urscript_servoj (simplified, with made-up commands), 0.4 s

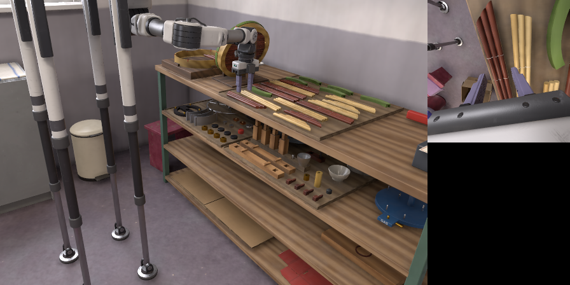R joints 93 90 -97 114 -93 83 -68, 601 -264 887, 0 0 -100, 100 -1 0, 50. Torso joints 678. Base. Camera -392 -1409 1365, 53 73 -44, 81 -58 2
servoj([1.6229, 1.5705, -1.6976, 1.9893, -1.6177, 1.4566, -1.1891])
rq_move(140)
set_torso([0.678])
set_base([0.000, 0.000, 0.0000])

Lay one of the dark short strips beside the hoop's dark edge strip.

servoj([1.6305, 1.5555, -1.7161, 1.9913, -1.6391, 1.4367, -1.2010])
set_base([0.000, 0.000, -0.0001])
